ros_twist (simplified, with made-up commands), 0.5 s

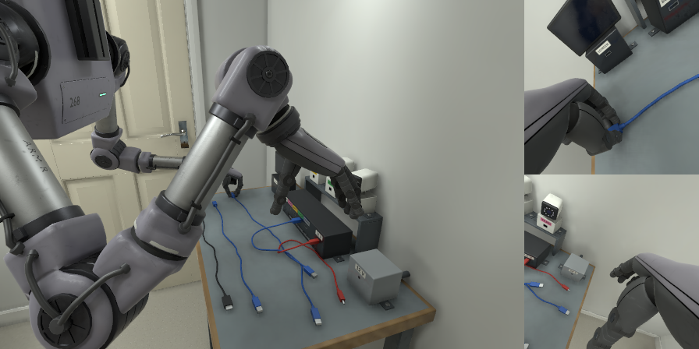R 489 -225 296, 0 0 -100, 100 0 0, 96, tips 15 -12 123, 26 105 124, 5 106 125, -16 106 122, -40 102 103. L 362 419 18, -2 9 -100, -92 -40 -2, 9, tips 14 -33 124, 21 -56 126, 5 -57 125, -11 -40 59, -27 -37 55. Base. Camera 362 -621 514, 11 92 -37, 99 -11 0

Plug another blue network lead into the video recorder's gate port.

right_twist: {linear: {x: 0.000, y: 0.000, z: 0.000}, angular: {x: 0.00, y: 0.00, z: 0.00}}
right_gripper: {position: 0.096}
right_thumb: {thumb_x: 0.000, thumb_y: 0.000, thumb_z: 0.000}
right_index: {index_x: 0.000, index_y: 0.000, index_z: 0.000}
right_middle: {middle_x: 0.000, middle_y: 0.000, middle_z: 0.000}
right_ring: {ring_x: 0.000, ring_y: 0.000, ring_z: 0.000}
right_little: {little_x: 0.000, little_y: 0.000, little_z: 0.000}
left_twist: {linear: {x: 0.045, y: -0.056, z: 0.073}, angular: {x: 0.00, y: 0.00, z: -0.40}}
left_gripper: {position: 0.000}
left_thumb: {thumb_x: 0.000, thumb_y: 0.000, thumb_z: 0.000}
left_index: {index_x: 0.000, index_y: 0.000, index_z: 0.000}
left_middle: {middle_x: 0.000, middle_y: 0.000, middle_z: 0.000}
left_ring: {ring_x: 0.000, ring_y: -0.002, ring_z: -0.004}
left_little: {little_x: 0.000, little_y: -0.003, little_z: -0.005}
cmd_vel: {linear: {x: 0.000, y: 0.000}, angular: {z: 0.000}}
